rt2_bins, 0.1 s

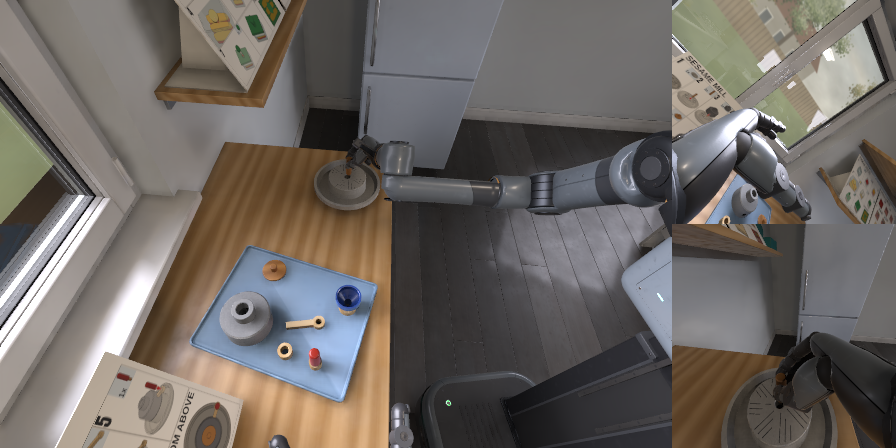R 478 -639 989, 55 -24 -80, -34 -94 5, 9, tips 17 34 123, 25 61 124, 6 59 124, -14 43 57. L 584 47 1273, 14 -99 4, -99 -14 -1, 96, tips 17 13 122, 29 -106 124, 6 -107 125, -18 -107 121. Camera 598 85 1653, -7 -60 -79, -100 10 1

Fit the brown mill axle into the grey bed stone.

0 129 128 127 128 127 128 255 128 128 128 128 128 128 128 128 128 128 128 128 128 128 128 128 128 128 0 128 128 128 128 128 128 128 128 128 128 128 128
